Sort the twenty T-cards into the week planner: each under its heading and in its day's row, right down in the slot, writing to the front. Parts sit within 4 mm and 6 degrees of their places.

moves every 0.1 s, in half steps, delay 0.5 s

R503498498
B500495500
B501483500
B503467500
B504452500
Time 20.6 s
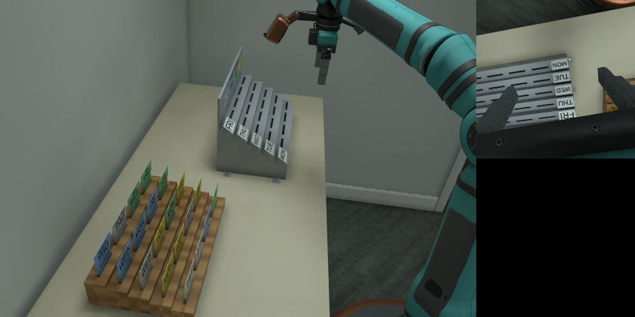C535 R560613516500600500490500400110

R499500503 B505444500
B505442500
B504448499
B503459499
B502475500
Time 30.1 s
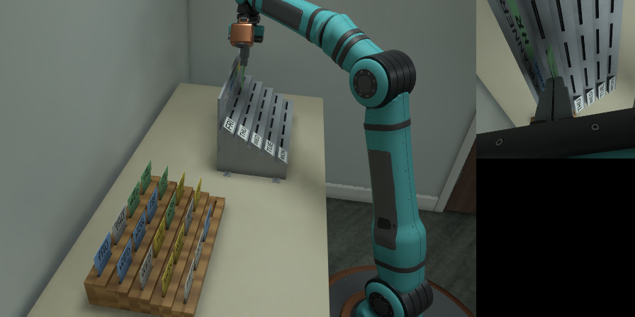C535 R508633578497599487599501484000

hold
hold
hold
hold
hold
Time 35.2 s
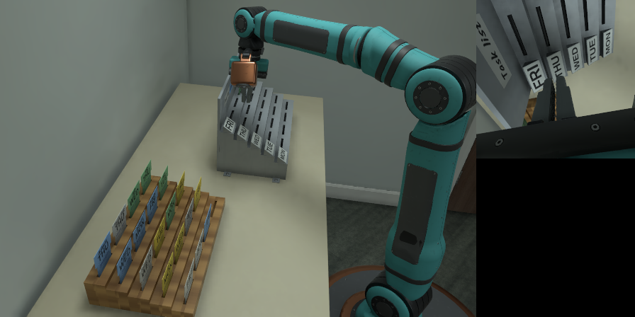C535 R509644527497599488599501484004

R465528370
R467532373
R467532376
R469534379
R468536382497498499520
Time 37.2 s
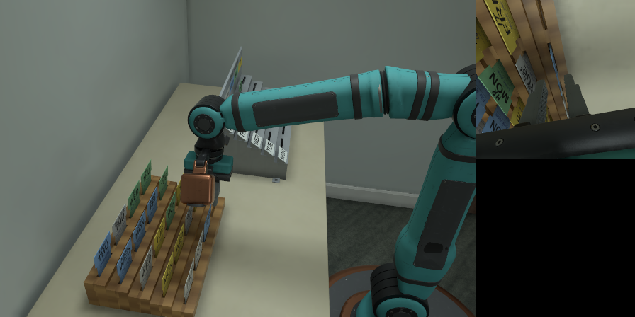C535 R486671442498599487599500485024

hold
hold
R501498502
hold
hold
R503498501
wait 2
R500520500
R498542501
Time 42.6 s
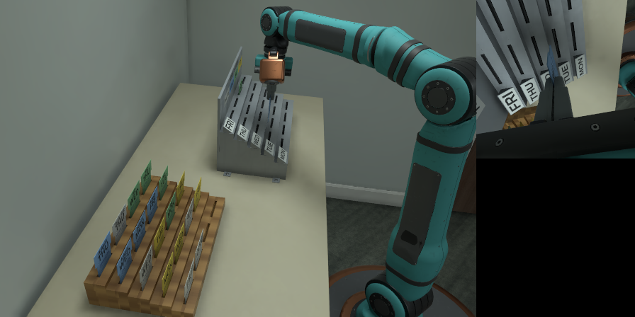C535 R531646541498599487599500485000

R499514517
R501502504
hold
hold
hold
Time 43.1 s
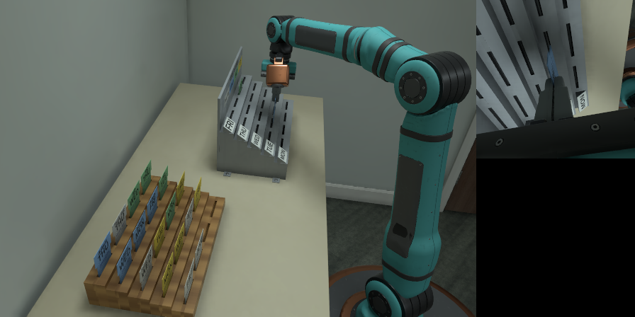C535 R536658561498599487599500485000

hold
R502496496
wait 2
R499506496
R498514497
R498520497
R499524498
R501534497
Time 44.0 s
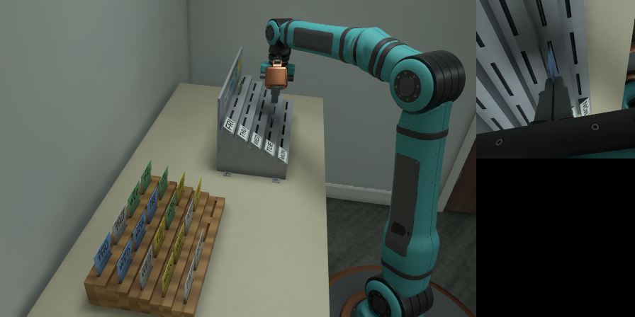C535 R536660563499599487599499485000

R502546499
R502554499
R503556498
R502546499
R502532496
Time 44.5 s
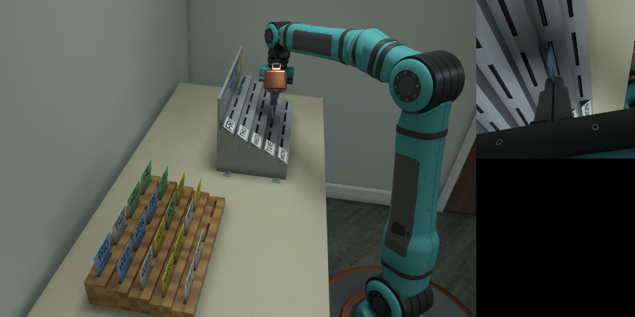C535 R535663563499599487599499485000

R501516497
hold
hold
hold
R502498499498500501510
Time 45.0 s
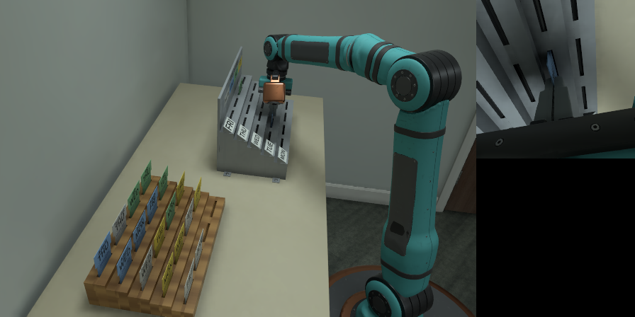C535 R536673563499599487599499485000

R502498499500502500508
hold
R502496499501500502500
hold
hold
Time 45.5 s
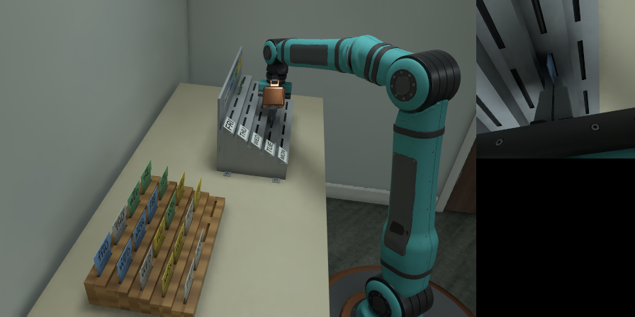C535 R535676563499599487599499485000

R502498496500500500500
hold
hold
hold
hold
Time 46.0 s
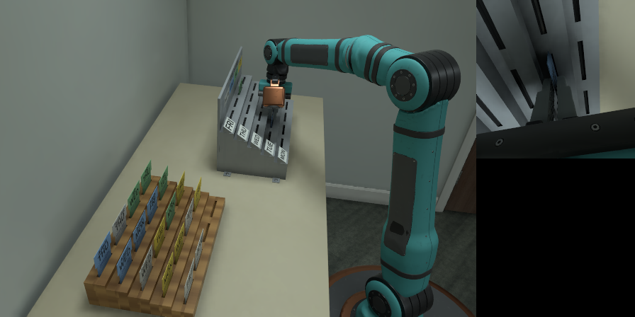C535 R535676563498599487599500484007

R502472499
R501448497
R496428483
R489428464
R478436438
R470446417
R463456395
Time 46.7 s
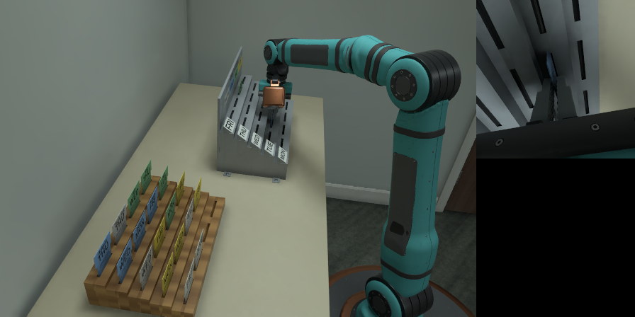C535 R535676563498599487599500484007

R458468381
R454476370
R452482364
R451488363
R451492360
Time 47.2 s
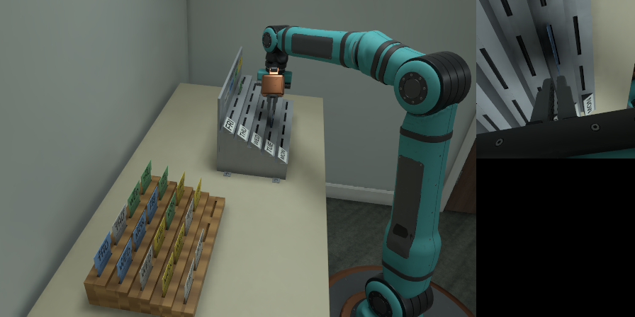C535 R532662555498599487599500484007

R450496358
R450500358
R450502358
R450506358
R450506358
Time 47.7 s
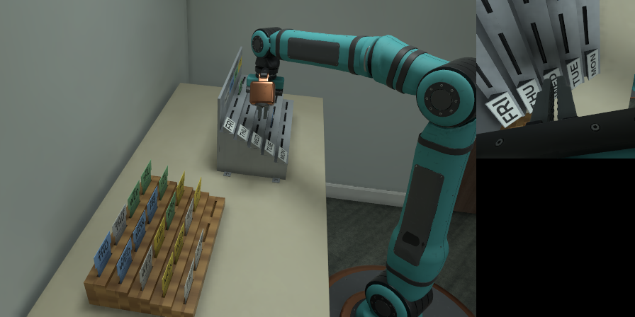C535 R523658529498599488599500484007

R450506358
R450506358
R449508359
R449510359
R450510361498500501518
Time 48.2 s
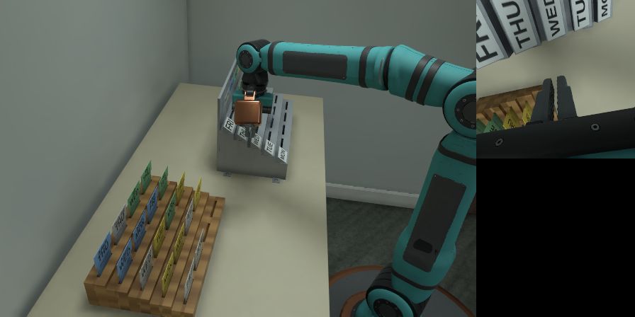C535 R512658501498599488599500484007

R451510360
R451512360
R451516360
R450520361
R451524367
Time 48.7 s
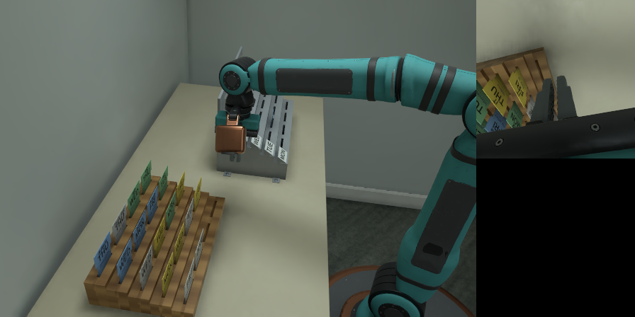C535 R501660472499599488599500484007

R454526375
R460530388
R464534401
R473538422
R479538442
